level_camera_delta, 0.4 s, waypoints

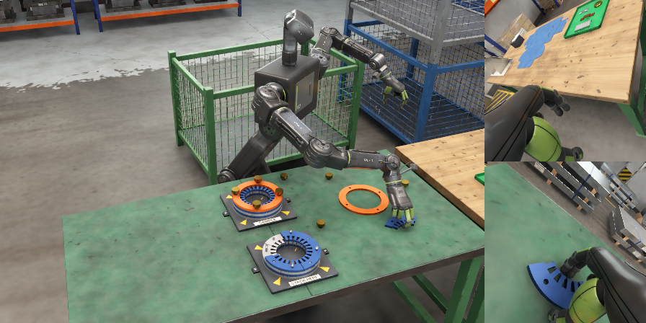R 596 1203 1495, 1 100 -1, 30 -1 -95, 58, tips 15 10 124, 24 84 126, 6 83 126, -10 40 66, -21 40 59. L 727 1049 2198, 1 100 0, -91 1 42, 58, tips 15 -10 124, 24 -84 126, 7 -83 125, -10 -40 66, -21 -40 59. Base. Camera 1217, -1 53 85, 100 1 0

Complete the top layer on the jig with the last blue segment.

R500504500500500500476t500512500i500488500m500488500r500500500l500500500 L500500500500500500499t500501500i500499500m500499500r500500500l500500500 B500500500
